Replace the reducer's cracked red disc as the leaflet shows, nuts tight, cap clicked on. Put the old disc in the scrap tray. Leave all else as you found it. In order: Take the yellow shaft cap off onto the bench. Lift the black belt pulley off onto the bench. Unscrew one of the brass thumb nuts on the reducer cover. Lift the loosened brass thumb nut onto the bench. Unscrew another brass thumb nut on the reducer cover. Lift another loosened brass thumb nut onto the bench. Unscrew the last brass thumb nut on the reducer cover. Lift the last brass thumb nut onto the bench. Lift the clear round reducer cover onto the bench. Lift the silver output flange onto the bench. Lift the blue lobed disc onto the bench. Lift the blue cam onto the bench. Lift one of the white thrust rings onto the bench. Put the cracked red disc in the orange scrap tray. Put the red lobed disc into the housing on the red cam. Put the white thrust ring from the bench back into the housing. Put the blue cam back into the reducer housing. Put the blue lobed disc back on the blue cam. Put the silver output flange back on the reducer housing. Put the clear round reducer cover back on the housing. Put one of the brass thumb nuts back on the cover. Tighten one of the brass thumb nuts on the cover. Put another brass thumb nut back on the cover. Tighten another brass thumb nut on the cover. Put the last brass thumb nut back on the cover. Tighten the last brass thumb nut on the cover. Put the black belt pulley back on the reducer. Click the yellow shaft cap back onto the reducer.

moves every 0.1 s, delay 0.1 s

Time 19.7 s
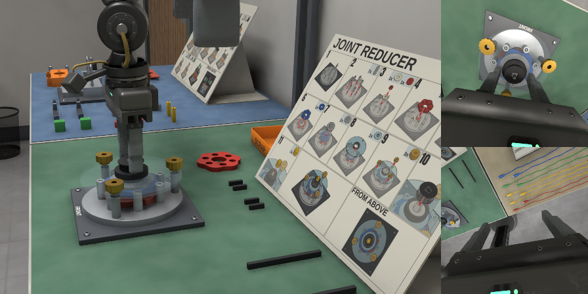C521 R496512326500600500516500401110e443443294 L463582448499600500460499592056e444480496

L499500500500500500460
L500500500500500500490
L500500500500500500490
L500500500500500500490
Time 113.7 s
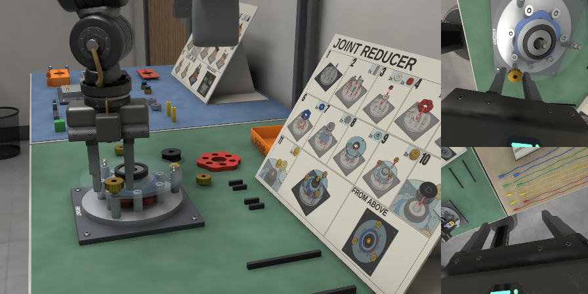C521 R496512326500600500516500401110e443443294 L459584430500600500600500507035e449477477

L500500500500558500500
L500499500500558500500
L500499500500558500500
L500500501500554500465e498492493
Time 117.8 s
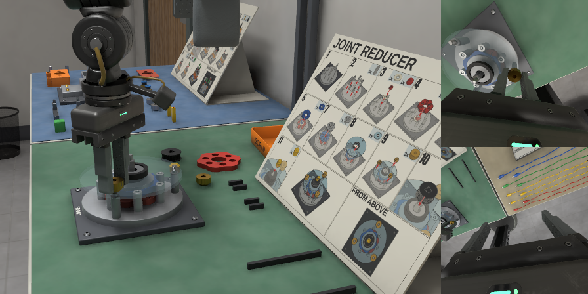C521 R496512326500600500516500401110e443443293 L459584430500600500457500410027e451492485

hold
L500500501500504500500
L500499501500524500500
L499499501500545500500e499492498
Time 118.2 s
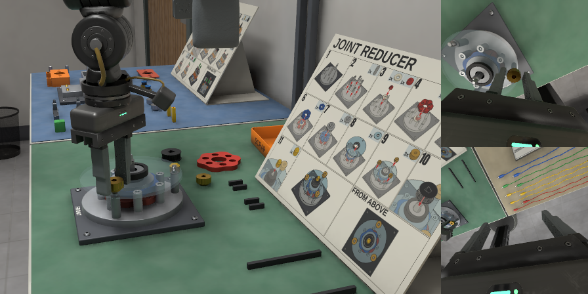C521 R496512326500600500516500401110e443443293 L459584430500600500455500411036e451492485

L499500500500556500500
L500500500500558500500
L500500500500558500500e499490498
L500500500500557500500
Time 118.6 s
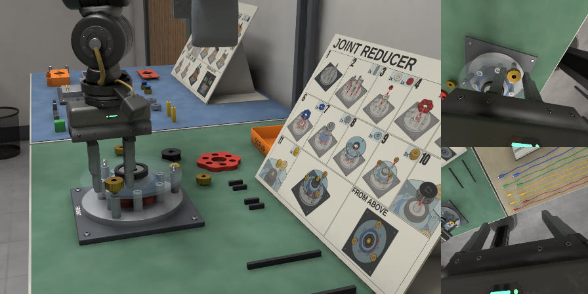C521 R496512326500600500516500401110e443443294 L459584430500600500407500463036e451489484

L500500500500559500500
L500499500500558500500
L500499500500559499500e499491496
L499500500500559500500
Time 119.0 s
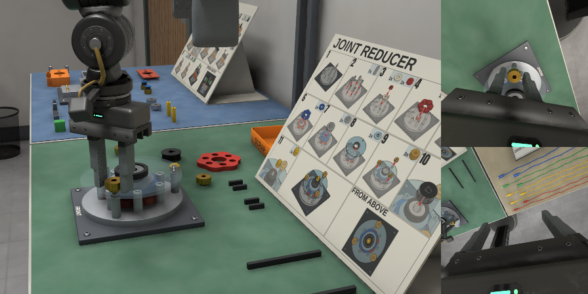C521 R496512326500600500516500401110e443443294 L459584430500600500415500552036e450486483

L499500500500558500500
L500500500500557500500e499492496
L500499500500558500500
L500500500500558500500
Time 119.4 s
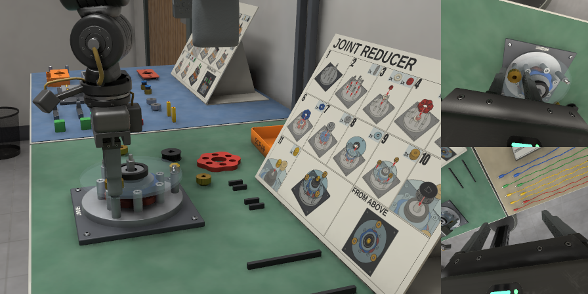C521 R496512326500600500516500401110e443443294 L459584430500600500482500598036e450483481

L500500500500558500500e499492496
L500500500500559500500
L500499500500558500500
L500500500500557500500e498492496
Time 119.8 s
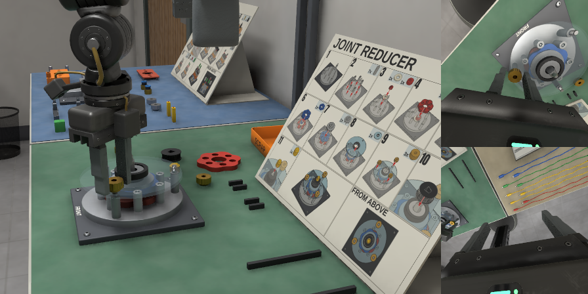C521 R496512326500600500516500401110e443443293 L459584430500600500561500579036e450479479

L500500501500558500500
L500500500500558500500
L500499500500558500500e498490494
L500499500500558500500
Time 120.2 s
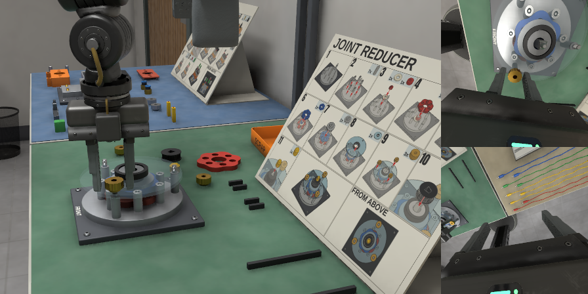C521 R496512326500600500516500401110e443443294 L459584430500600500600500508036e449477478

L500500500500558500500
L499500500500558501500
L500500500500558500500e498491493
L500500500500554500464
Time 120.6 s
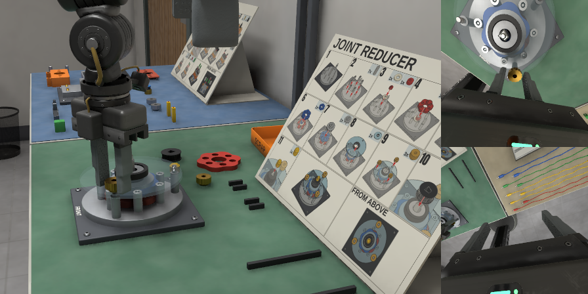C521 R496512326500600500516500401110e443443294 L459584430500600500573500432036e448473475

L500500500500535500500
L500499500500514500500
hold
L500500500500500500500
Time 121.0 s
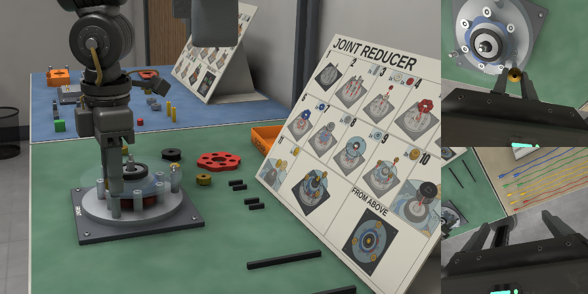C521 R496512326500600500516500401110e443443294 L459584430500600500539500408026e448471473

hold
L500500500500496500500
L500500500500477500500
L500500500500456500500
L500499500500445500500e501505506
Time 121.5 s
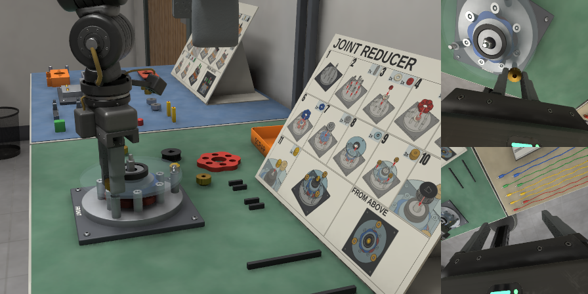C521 R496512326500600500516500401110e443443294 L459584430500600500558500418026e448472474

L500499501500442500500
L500500501500441500500
L500500501500441500500
L499500501500442500500e501505505
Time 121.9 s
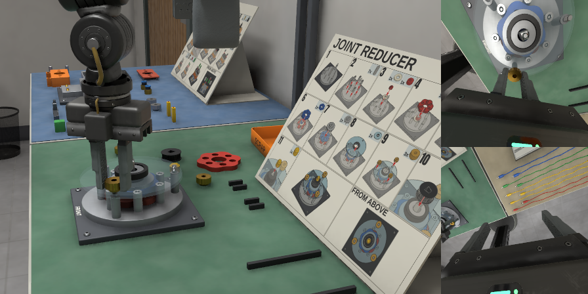C521 R496512326500600500516500401110e443443294 L460584430500600500599500488026e449475476

L499500501500442500500
L499500501500442500500
L499500501500442500500
L498500501500442500500e501506504
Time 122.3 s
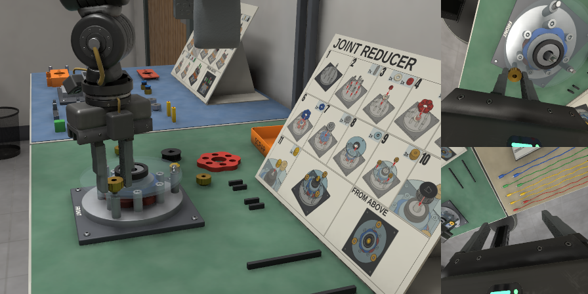C521 R496512326500600500516500401110e443443294 L460584430500600500576500565026e449478479

L498500500500442500500
L498500500500442500500
L498500500500442500500
L498499500500442500500e501507504
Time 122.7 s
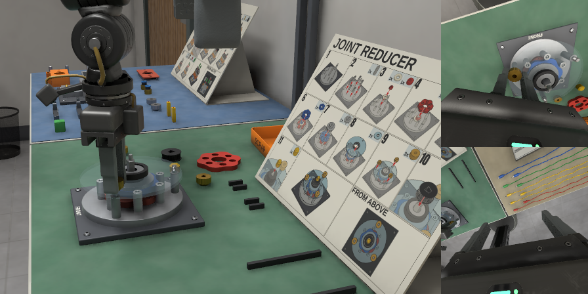C521 R497512326500600500516500401110e443443294 L460584430501600500502500600026e450481481

L498500500500442500500
L498500499499441500500
L498500499499442500500e501507504
L498500499499442500500
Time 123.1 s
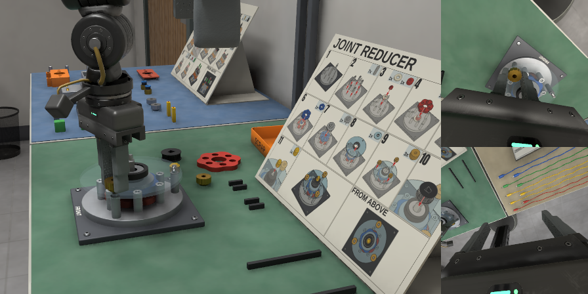C521 R496512326500600500516500401110e443443294 L460584430501600500427500568026e450485483

L498500499499443500500
L498500499499442500500e500507503
L499500499499441500500
L499500498500442500500
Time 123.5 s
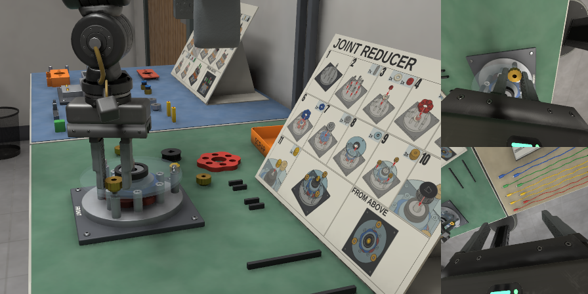C521 R496512326500600500516500401110e443443293 L460584430500600500400500503026e450487484

L499500498500442500500
L499500499499442500500e500505502
L500500499499446500500
L500500499500465500500
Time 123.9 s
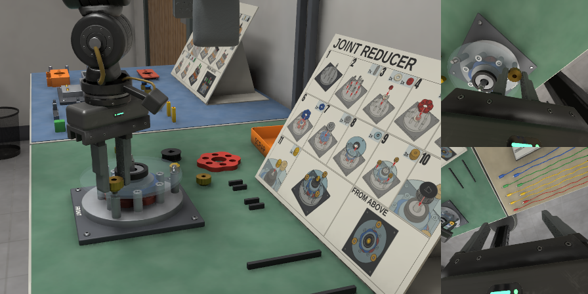C521 R496512326500600500516500401110e443443294 L459584430500600500439500421026e451490485

hold
hold
hold
L500500499500500500515
L500500499500500500510
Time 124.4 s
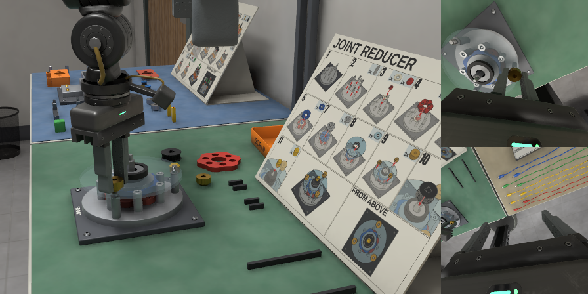C521 R496512326500600500516500401110e443443294 L459584430500600500457500410026e451491485

hold
hold
L500500500500504500500
L500500501500522500500
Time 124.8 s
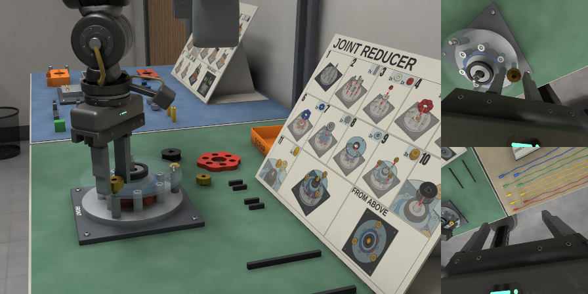C521 R496512326500600500516500401110e443443294 L459584430500600500457500410036e451491485

L500499501500541500500
L499499500500551500500
L499500499500554500500e500493498
L500500500500554500500
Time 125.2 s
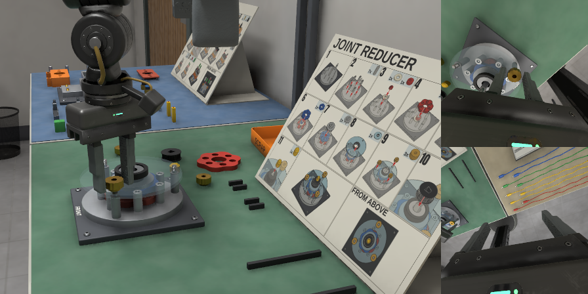C521 R496512326500600500516500401110e443443294 L459584430500600500419500441036e451490485

L501500500500555500500e499491497
L500500500500555500500
L500500500500554500500
L500499500500554500500e499492498
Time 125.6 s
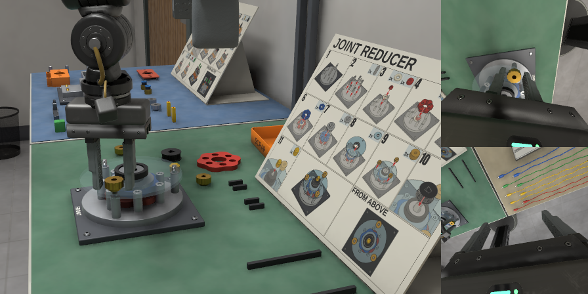C521 R496512326500600500516500401110e443443294 L459584430500600500401500514036e450487483

L500499500500554500500
L499500500500553500500
L500500500500554500500e499492497
L500500501500554500500
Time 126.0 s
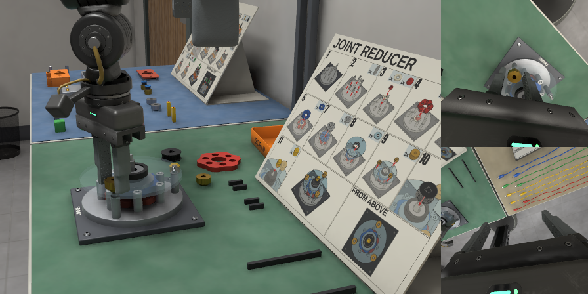C521 R496512326500600500516500401110e443443294 L459584430500600500439500580036e450484482

L500499500500554500500
L499500500500554500500e499492496
L500500500500554500500
L500500500500555500500
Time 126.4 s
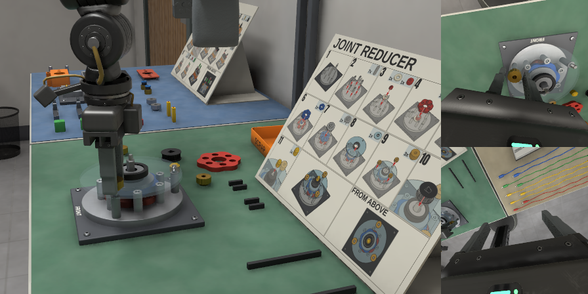C521 R496512326500600500516500401110e443443294 L459584430500600500512500599036e450481481

L500500500500554500500
L500500500500554500500e498490495
L500500500500553500500
L500499500500554500500
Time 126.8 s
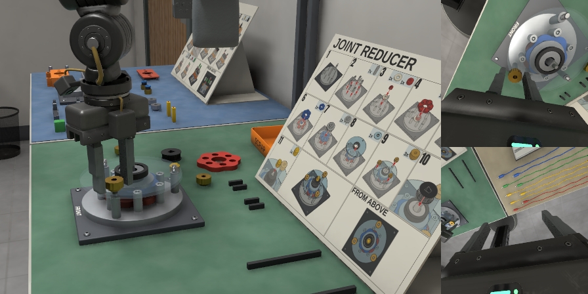C521 R496512326500600500516500401110e443443293 L459584430500600500578500562036e449478479

L500499500500554500500
L500499500500554500500
L500500501500553500500e498492494
L500500501500554500500
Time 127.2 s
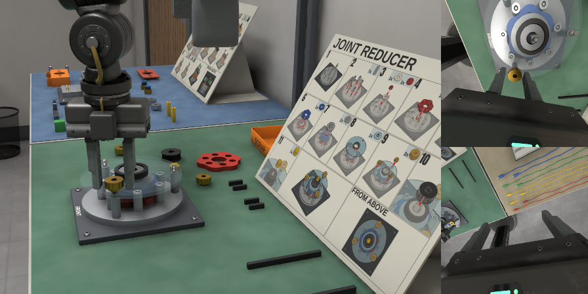C521 R496512326500600500516500401110e443443294 L459584430500600500599500489036e449475477

L500500500500554500500
L499500499500554500500
L499500500500551500500e498491493
L500500500500532500500
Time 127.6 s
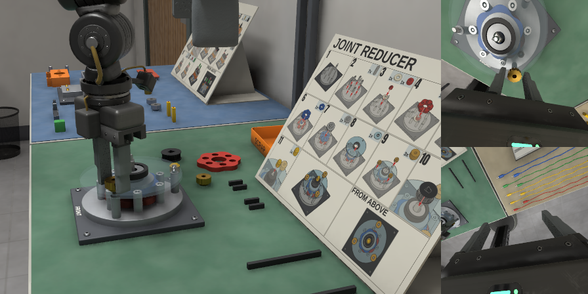C521 R496512326500600500516500401110e443443294 L459584430501600500563500423036e448472475

L500499500500513500500
L500500500
L500500501500500500464
hold
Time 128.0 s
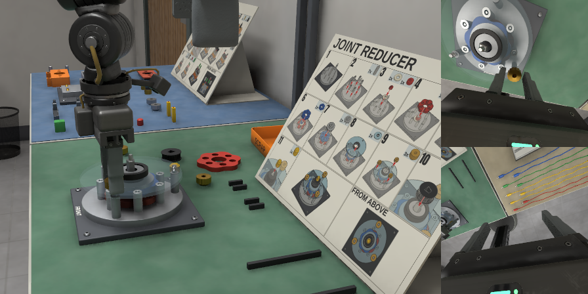C521 R496512326500600500516500401110e443443294 L459584430500600500538500408036e447470473

hold
hold
L500500500500496500500
L500500500500478500500
